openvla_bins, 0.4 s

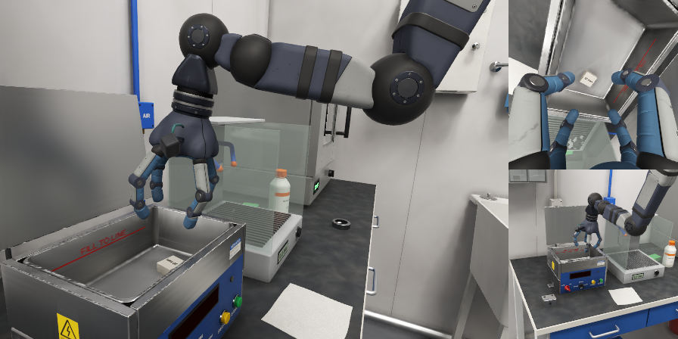R -129 58 469, -24 94 23, -69 -33 64, 80, tips 0 -48 147, 47 0 147, 0 48 146, -48 0 147. Base. Camera 382, 5 -98 -21

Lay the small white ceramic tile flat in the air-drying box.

112 174 142 123 136 97 136 128 128 128 128 128 128 128 128 128 128 128 128 128 128 128
